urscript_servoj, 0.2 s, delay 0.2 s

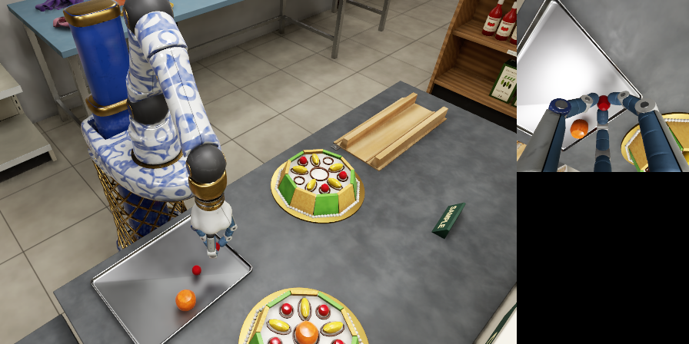R joints 9 21 -5 110 2 49 -34, 472 -102 920, 0 -1 -100, 95 31 0, 17, tips 0 -15 147, 15 9 146, -15 8 147. Torso joints 495. Base. Camera 940 -403 1675, -53 49 -69, 68 74 1
servoj([0.1656, 0.3673, -0.0877, 1.9185, 0.0346, 0.8535, -0.5880])
rq_move(225)
set_thumb([0.000, -0.015, 0.147])
set_index([0.015, 0.009, 0.146])
set_middle([-0.015, 0.008, 0.147])
set_torso([0.495])
set_base([0.000, 0.000, 0.0000])

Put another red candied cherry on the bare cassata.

servoj([-0.0255, 0.2627, -0.0375, 1.9284, 0.0010, 0.9572, -0.2890])
rq_move(251)
set_thumb([0.000, -0.010, 0.144])
set_index([0.008, 0.005, 0.143])
set_middle([-0.008, 0.005, 0.144])
